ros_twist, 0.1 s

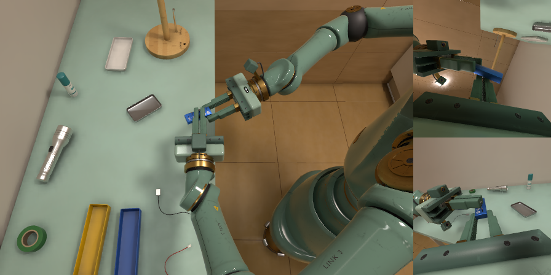R 485 259 135, 43 88 -21, 90 -44 1, 23. L 492 289 160, 67 -74 2, 74 67 -1, 4. Camera 232 554 748, 31 -34 -89, -75 -66 -1

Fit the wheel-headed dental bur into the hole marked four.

right_twist: {linear: {x: 0.000, y: 0.000, z: 0.000}, angular: {x: 0.00, y: 0.00, z: 0.00}}
right_gripper: {position: 0.000}
left_twist: {linear: {x: 0.002, y: -0.001, z: 0.032}, angular: {x: -0.07, y: -0.06, z: 0.00}}
left_gripper: {position: 0.000}
